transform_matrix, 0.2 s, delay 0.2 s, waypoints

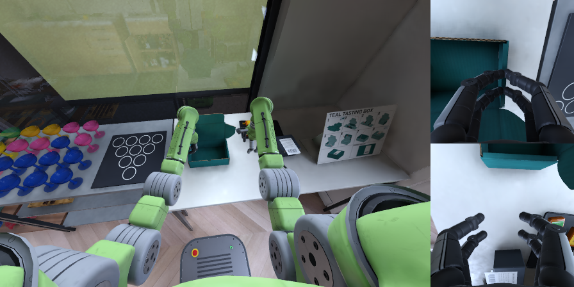R 554 -254 882, 1 0 -100, 100 4 1, 60, tips 18 -38 147, 18 38 146, -18 38 147, -18 -37 146. L 591 79 841, 2 11 -99, 2 99 11, 0, tips 19 8 146, 18 -3 143, -18 -4 146, -18 9 146. Base. Head -7 52. Camera 101 -11 1499, 62 -7 -78, -12 -99 0
right matrix: -0.037 0.999 0.005 0.554 0.999 0.037 0.002 -0.254 0.001 0.005 -1.000 0.882; gripper: 0.060; thumb: 0.018 -0.038 0.147; index: 0.018 0.038 0.146; middle: -0.018 0.038 0.147; ring: -0.018 -0.037 0.146
left matrix: -1.000 0.015 0.016 0.591 0.017 0.993 0.113 0.079 -0.014 0.113 -0.993 0.841; gripper: 0.000; thumb: 0.019 0.008 0.146; index: 0.018 -0.003 0.143; middle: -0.018 -0.004 0.146; ring: -0.018 0.009 0.146
base: 0.000 0.000 0.000
head: -0.119 0.902

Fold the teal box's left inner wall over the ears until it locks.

right matrix: -0.037 0.999 0.001 0.558 0.999 0.037 0.001 -0.253 0.001 0.001 -1.000 0.880; thumb: 0.018 -0.038 0.146
left matrix: -1.000 0.009 0.003 0.591 0.009 0.994 0.108 0.085 -0.002 0.108 -0.994 0.845; thumb: 0.019 0.012 0.145; index: 0.018 -0.010 0.145; middle: -0.018 -0.010 0.145; ring: -0.018 0.010 0.145
head: -0.117 0.901
